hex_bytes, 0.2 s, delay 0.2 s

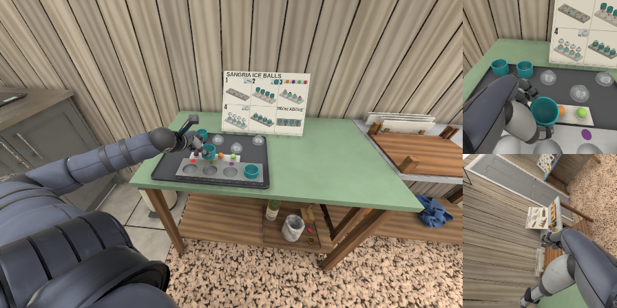R 502 20 23, 13 -7 99, 95 29 -10, 96, tips 15 -12 123, 21 106 124, 4 106 125, -13 107 122, -28 104 102. L -96 432 533, 59 79 17, 28 1 -96, 32, tips 15 -14 124, 15 -76 125, 6 -45 63, -10 -42 56, -22 -42 51. Base. Head 34 41. Camera 515, 0 65 76, 100 0 0

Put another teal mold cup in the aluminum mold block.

8008008008008008000008008008008008008008008008008008008008008008008938DE8747D87E1853D2D800800800800800800800800800800800800800800800800800800800800
